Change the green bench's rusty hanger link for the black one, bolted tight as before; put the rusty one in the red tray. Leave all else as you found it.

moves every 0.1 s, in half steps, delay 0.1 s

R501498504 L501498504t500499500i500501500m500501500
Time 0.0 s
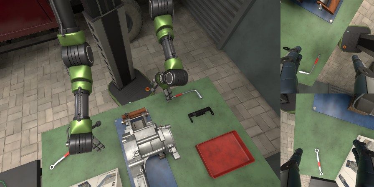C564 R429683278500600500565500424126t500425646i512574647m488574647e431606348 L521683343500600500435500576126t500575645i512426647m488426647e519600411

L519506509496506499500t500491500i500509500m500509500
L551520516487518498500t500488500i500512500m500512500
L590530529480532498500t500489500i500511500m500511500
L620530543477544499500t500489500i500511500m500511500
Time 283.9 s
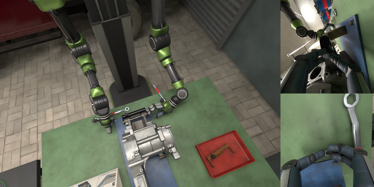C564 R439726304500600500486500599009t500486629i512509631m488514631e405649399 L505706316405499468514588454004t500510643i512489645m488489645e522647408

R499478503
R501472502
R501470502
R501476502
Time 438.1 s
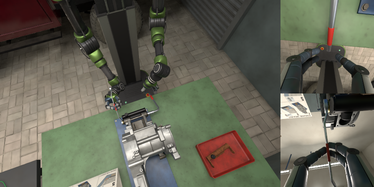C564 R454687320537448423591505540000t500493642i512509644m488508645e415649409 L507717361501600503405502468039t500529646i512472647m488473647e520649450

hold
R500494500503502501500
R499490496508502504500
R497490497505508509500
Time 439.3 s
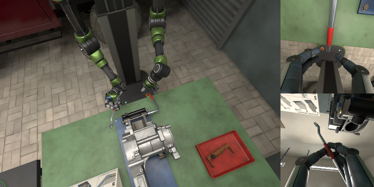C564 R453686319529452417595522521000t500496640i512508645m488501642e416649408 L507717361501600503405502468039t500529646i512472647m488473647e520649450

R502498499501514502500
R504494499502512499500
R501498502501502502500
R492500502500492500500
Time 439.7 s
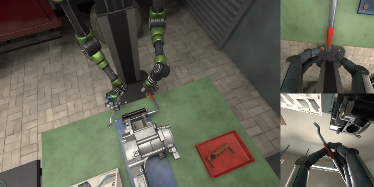C564 R453686319526452416596524516000t500496641i512508645m488501642e418649406 L507717361501600503405502468039t500529646i512472647m488473647e520649450

R485500500502486493500
R478500496504480484500t500514493
R475498495507478481500
R480498496506484486500
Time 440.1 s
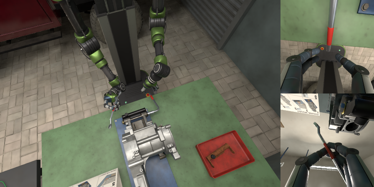C564 R451686318531451418595520524000t500496641i512508645m488501642e416649408 L507717361501600503405502468039t500529646i512472647m488473647e520649450

hold
hold
hold
hold
Ri500478488m500487493
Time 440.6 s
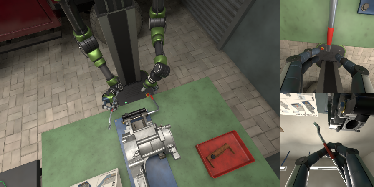C564 R449686318533452419594515530000t500496641i512508645m488501642e413649411 L507717361501600503405502468039t500529646i512472647m488473647e520649450

hold
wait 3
L483472484491510511500t500499500i500501500m500501500
L464444465482522524500t500492498i500507499m500506499
L443420438470528539500t500497500i500504500m500503500
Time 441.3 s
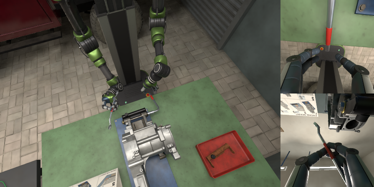C564 R449686318533452419594515530000t500496641i512508644m488501642e413649411 L505715359499600501404499471038t500528645i512473647m488473647e520649450

L429412419464530547500t500493498i500506498m500506498
L417414406466522546500t500484495i500513496m500513496
L409416402469512543500t500497500i500503500m500502500
L406412406473506535500t500505502i500496502m500497502
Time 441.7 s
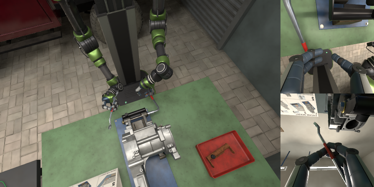C564 R449686318533452419594515530000t500496641i512507644m488501642e413649411 L493701346473595484405471488015t500516642i512483644m488483644e520649444

L406404412473502529500
L408396418471498521500
Rt500514494i500477488 L408394420473494515500
L404408414485500505500m500499500
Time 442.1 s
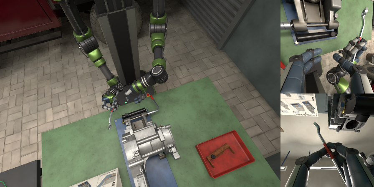C564 R449686318533452419594515530000t500496641i512507645m488501642e413649411 L477685330459586471411456495029t500524645i512477647m488478647e520649434

L398428406501512496500
L399460403518528484500
Rt500515492i500476486m500486492 L408490411533538477500
L424512431535538477500
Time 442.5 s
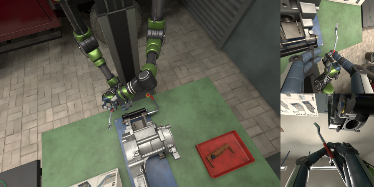C564 R449686318533452419594515530000t500496642i512507645m488501642e413649411 L461675314460588475409459501030t500524645i512477647m488477647e516645416

L442520455531532478500
L464516480519520486500
L484506495
hold
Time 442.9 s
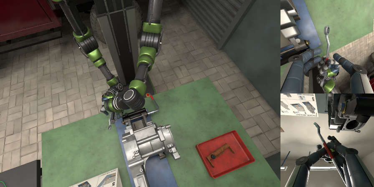C564 R449686317533452419594515530000t500496642i512507645m488500642e413649411 L451678307468595497406468511030t500524645i512477647m488477647e508633392

hold
hold
hold
hold
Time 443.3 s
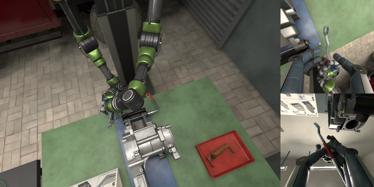C564 R449686318533452419594515530000t500496642i512507645m488500642e413649411 L451678307468595497406468512030t500524645i512477647m488477647e507632390

hold
L501496504
hold
hold
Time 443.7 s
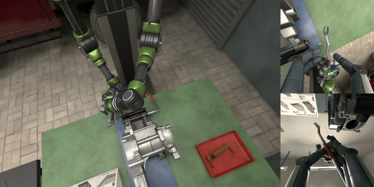C564 R449686318533452419594515530000t500496642i512507645m488500642e413649411 L451678307468595497406468512030t500524645i512477647m488477647e507632390

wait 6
Rt500515493i500475485 L503504501501502510500t500498500i500502500m500502500
L504510499504502520500t500496499i500504499m500504499
L506518498505502530500t500498500i500502500m500502500
L503522497507502536500t500495499i500505499m500505499
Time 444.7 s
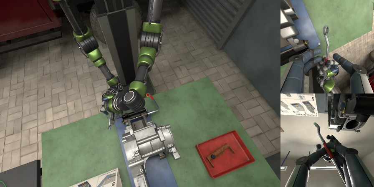C564 R449686318533452419594515530000t500495642i512507645m488500642e413649411 L451679307464593498407464512027t500522645i512478647m488479646e508632390

L501526497507502536500t500501501i500499500m500499500
L497526499506502532500i500499500
L494526500
L488524502501500510500
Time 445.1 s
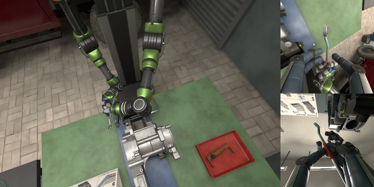C564 R449686318533452419594515530000t500495642i512507645m488500642e413649411 L451683306447585502416447511024t500521645i512480646m488480646e510630387

L486518502
L489514504
hold
hold
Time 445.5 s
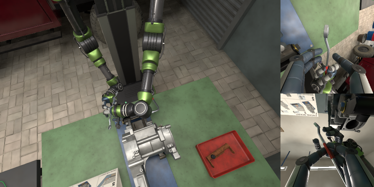C564 R449686318533452419594515530000t500495642i512507645m488500642e413649411 L449687306443582503419443511026t500522646i512479646m488479646e510628385

hold
Lt500495500i500504500m500503500
Lm500504500
Li500504500
Lt500497499m500501500
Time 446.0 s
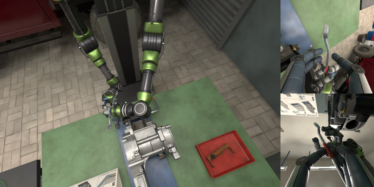C564 R449686318533452419594515530000t500495642i512507645m488500642e413649411 L448687306443582503419443511020t500519646i512482646m488481646e510628385

Lt500491497i500506498m500506498
Lt500497500i500504500m500504500
hold
Lt500499500i500500501m500499500
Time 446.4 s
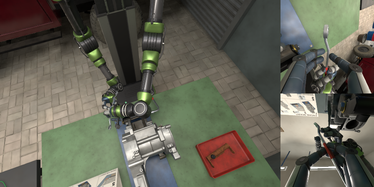C564 R449686318533452419594515530000t500495642i512507645m488500642e413649411 L448687306443582503419443511009t500513644i512487646m488485645e510628385

Lt500490496i500507498m500507498
Lt500481491i500514494m500513495
Rt500514494i500474484 Lt500475485i500520490m500519491
Lt500480489i500516492m500514494
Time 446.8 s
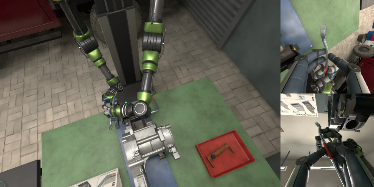C564 R449686318533452419594515530000t500495642i512507645m488500642e413649411 L448687306443582503419443511001t500508643i512490645m488490644e510628385

Rm500488493 Lt500479488i500518491m500515493
Li500519491
Rt500515493 Lt500479488
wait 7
Rt500508496i500484492m500493496
Rt500501500i500498500m500499500
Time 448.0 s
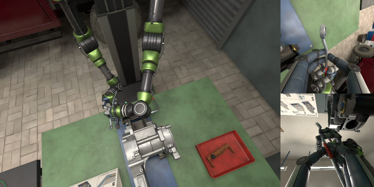C564 R449686318534452419594515530000t500495643i512507645m488500643e413649411 L448687306443582503419443511000t500507642i512491645m488491644e510628385

Rt500499500i500501500m500501500
Rt500497500i500502499m500502499
R501498502t500496500i500502499m500503499
Rt500494501i500504500m500506501
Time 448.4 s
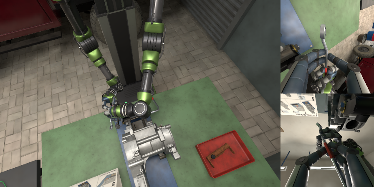C564 R449686318533452419594515530000t500494643i512511646m488503643e413649411 L448687306443582503419443511000t500507642i512491645m488491644e510628385

Rt500493501i500505500m500509502 Lt500480489i500519490m500517492
Rt500494502i500504501m500511503
Ri500501501m500511503
Rt500497501m500509502
